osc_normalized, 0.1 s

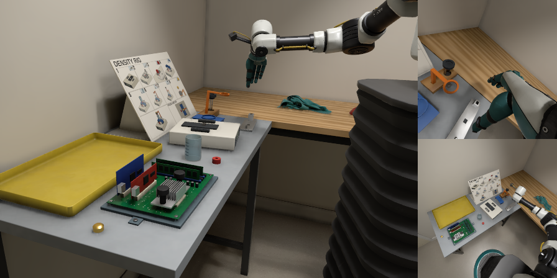R 356 -698 173, 10 0 -100, -7 -100 0, 96, tips 15 -12 123, 21 106 124, 4 106 125, -13 107 122, -28 104 102. Base. Camera 426 657 396, 6 -94 -33, -100 -7 4

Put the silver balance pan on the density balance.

[0.000, 0.000, 0.000, 0.000, 0.000, 0.000, -1.00, 0.000, 0.000, 0.000, -0.006, 0.000, 0.000, 0.000, -0.040, 0.003, 0.000, -0.018, 0.003, 0.000, 0.000, 0.000, 0.000, 0.000, 0.000]
